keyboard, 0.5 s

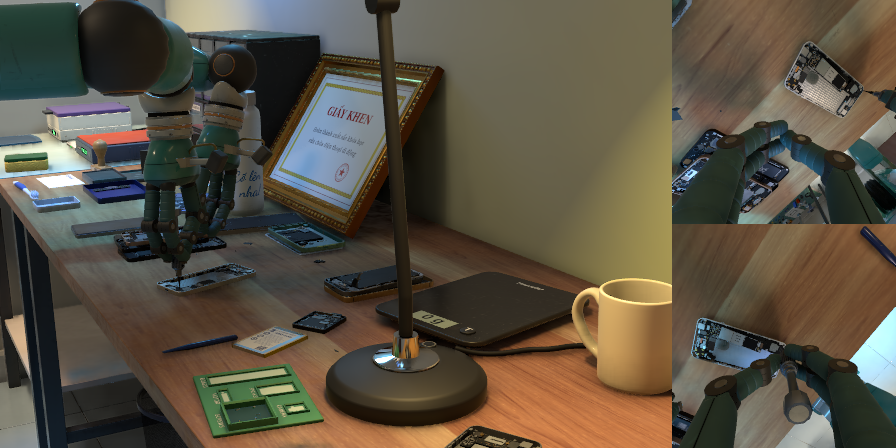R -214 329 1175, 3 99 -10, -42 -7 -90, 3, tips 0 -10 145, 12 8 146, -12 12 145. L -202 335 1324, -20 95 -24, -33 -29 -90, 0, tips 0 4 145, 12 -4 146, -12 -5 146. Base. Camera 391, -1 25 97, 100 2 0

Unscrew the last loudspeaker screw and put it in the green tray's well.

R> f4 x3
